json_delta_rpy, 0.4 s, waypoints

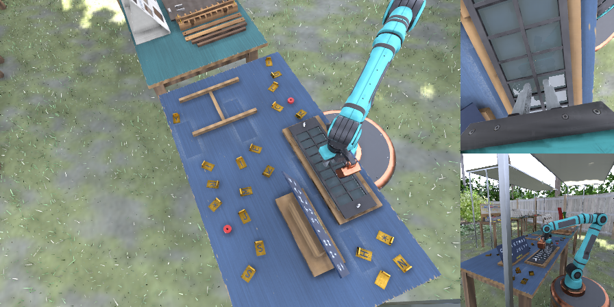R 362 115 889, 0 0 -100, -97 26 0, 24. Base. Camera 905 352 1918, -22 -44 -87, -80 60 -10

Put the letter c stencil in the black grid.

{"arm": {"position": {"x": -7.4, "y": -61.6, "z": 49.3}, "rotation": {"roll": 0.1, "pitch": 0.0, "yaw": -10.2}}}
